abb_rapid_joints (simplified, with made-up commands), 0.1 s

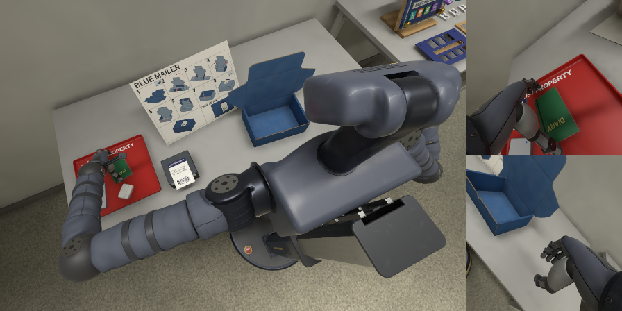R joints -35 37 62 137 80 -92 -18, 278 -420 167, 0 0 -100, 94 34 0, 38, tips 15 20 124, 21 73 125, 4 73 125, -12 74 122, -27 76 109. L joints 49 89 -78 86 80 -25 17, 466 594 37, 0 0 -100, -98 -20 0, 96, tips 15 24 116, 21 -117 116, 4 -119 117, -12 -118 114, -28 -113 96. Torso joints 676. Base. Camera -13 254 880, 35 -15 -92, -41 -91 -1
T_ROB_R: MoveAbsJ [-34.5,37.0,62.4,136.9,79.9,-92.2,-18.0], v10, fine, tool0;
T_ROB_R: g_MoveTo 37.6;
T_ROB_R: Set_thumb [15.0,20.4,124.0];
T_ROB_R: Set_index [20.6,72.9,125.4];
T_ROB_R: Set_middle [3.8,73.2,125.0];
T_ROB_R: Set_ring [-12.4,73.5,121.8];
T_ROB_R: Set_little [-27.4,75.5,109.4];
T_ROB_L: MoveAbsJ [49.0,89.1,-78.0,86.4,79.6,-24.8,17.3], v10, fine, tool0;
T_ROB_L: g_MoveTo 96.0;
T_ROB_L: Set_thumb [15.1,24.1,115.8];
T_ROB_L: Set_index [20.9,-117.3,116.3];
T_ROB_L: Set_middle [3.6,-119.3,117.0];
T_ROB_L: Set_ring [-12.4,-118.4,114.3];
T_ROB_L: Set_little [-28.2,-113.3,95.7];
Set_torso [675.6];
Set_base [0.0,0.0,0.0];

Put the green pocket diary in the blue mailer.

T_ROB_R: g_MoveTo 37.9;
T_ROB_R: Set_thumb [15.6,20.1,123.8];
T_ROB_R: Set_index [20.6,72.7,124.6];
T_ROB_R: Set_middle [3.9,72.6,125.2];
T_ROB_R: Set_little [-27.3,75.7,109.4];
T_ROB_L: MoveAbsJ [47.7,87.7,-78.8,84.9,79.0,-22.7,17.7], v150, fine, tool0;
T_ROB_L: Set_thumb [15.0,20.4,117.0];
T_ROB_L: Set_index [20.9,-116.4,116.7];
T_ROB_L: Set_middle [3.6,-118.1,118.4];
T_ROB_L: Set_ring [-12.5,-118.4,114.6];
T_ROB_L: Set_little [-27.9,-115.0,94.1];
